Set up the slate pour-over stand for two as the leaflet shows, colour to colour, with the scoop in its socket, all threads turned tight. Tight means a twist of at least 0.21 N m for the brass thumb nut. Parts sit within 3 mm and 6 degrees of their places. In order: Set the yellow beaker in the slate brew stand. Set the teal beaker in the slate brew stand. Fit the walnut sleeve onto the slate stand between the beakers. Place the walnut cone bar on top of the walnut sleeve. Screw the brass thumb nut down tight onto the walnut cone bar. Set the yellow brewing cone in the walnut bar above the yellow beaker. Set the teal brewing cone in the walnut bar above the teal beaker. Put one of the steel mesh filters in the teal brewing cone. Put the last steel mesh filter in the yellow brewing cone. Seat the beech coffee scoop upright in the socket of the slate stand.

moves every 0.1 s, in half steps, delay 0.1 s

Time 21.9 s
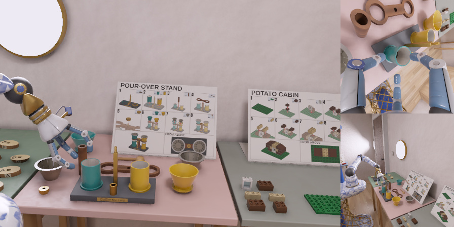C518 R433603460554584506555470422056t500465647i532518647m468518647e337521413

R492474549488488544500t500502500i499499500m501499500
R499484558490486545500i499500500m501500500
R505490564491486544500t500505499i495497499m506497499e604466560
R512494567493486543500t500502500i498499500m502499500e605486564
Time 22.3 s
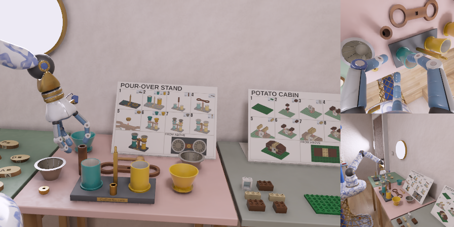C518 R430598473521598501571485432047t500469646i528516646m472516646e357510424

R513500569496486541500t500502500i498499500m502499500e604500562
R512512556498492529500t500504499i495497498m505497498
R507520540502496515500t500499500i500500501m500500501
R501514522i501500501m499500501
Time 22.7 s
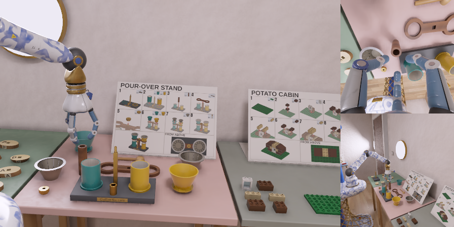C518 R431600484502600499577498437039t500473646i524514645m476514645e372512434

hold
R502500499501500502500
hold
hold
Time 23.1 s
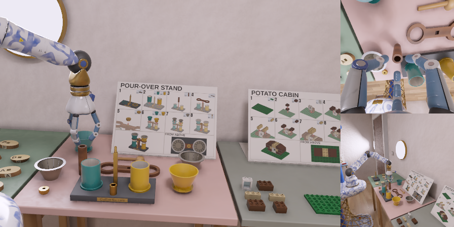C518 R431601485500600500578500437043t500470646i526515647m474514647e373513435

R500518500
R500536500
R501546502
R500548500t500502501i497499500m503499500
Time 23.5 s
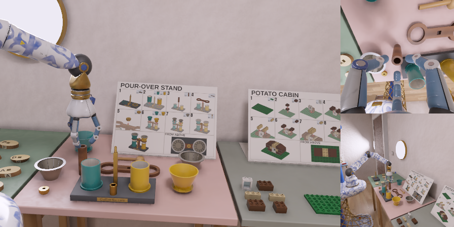C518 R431606485500600500578500437043t500470646i526514647m474514647e374515437

R501544497t500507501i492496500m508496500
R500536500t500512500i489494500m511494500
R500520500t500513500i489494500m511493500
Rt500508499i495497499m505497499
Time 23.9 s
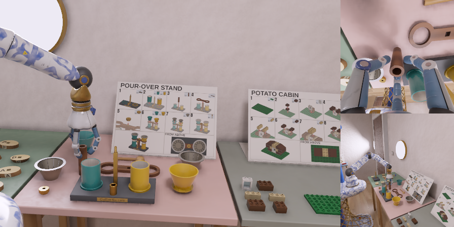C518 R432615485500600500578500437027t500478647i519511647m482511647e374518439

Rt500504497i493496495m507496495
Rt500509494i487492491m514492491
R500498500t500512493i483490489m517490489
R502478499i485491492m516491491
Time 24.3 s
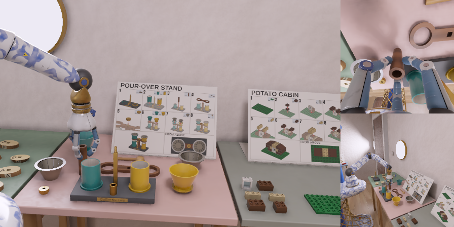C518 R432615485500600500578500437024t500479646i517510646m483510646e374518439

R505454497
R514430487499496498500e498470480
R523414480499494498500m516492492e503462473
R534410471500492500500e515456470
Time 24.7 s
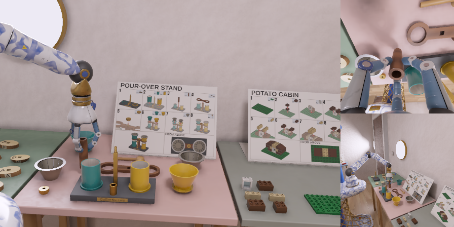C518 R434604484501600500579500439024t500479646i517510646m483509646e374512434

R544412465500490500500e523456472
R552416458498490501500
R554422454498490501500
R560428451500490500500
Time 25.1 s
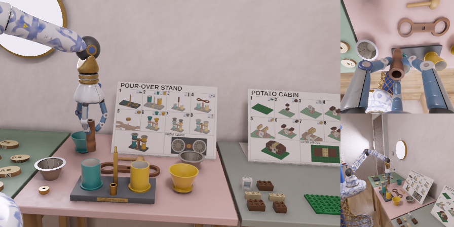C518 R445583474500600501583500445024t500479646i517510646m483510646e380502428

R565432448500490500500
R567444445497492499500
R565460446497492499500
R552484458
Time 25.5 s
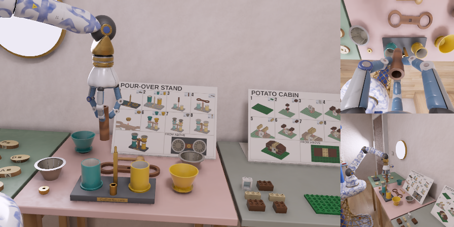C518 R459571463500600500587500451024t500479646i517510646m483510646e389495423

R534506471500498500500e519502505
R517510485
hold
hold
